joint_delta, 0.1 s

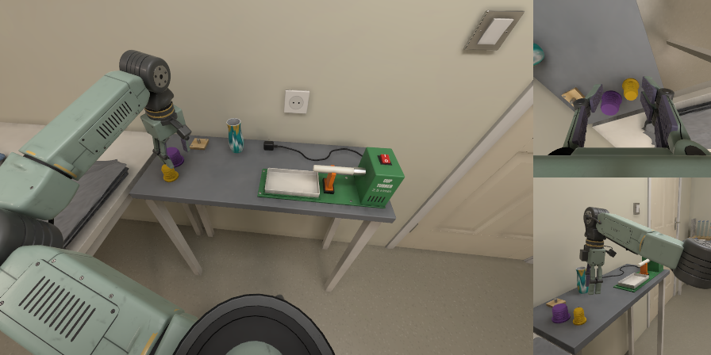R joints -66 97 75 94 89 99 104, 754 188 121, 15 8 -99, -74 67 -6, 62. Torso joints 593. Base. Head -8 46. Camera 235 -11 523, 69 -10 -72, -14 -99 0

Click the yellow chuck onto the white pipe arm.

R488504531497557476548500 B500500500
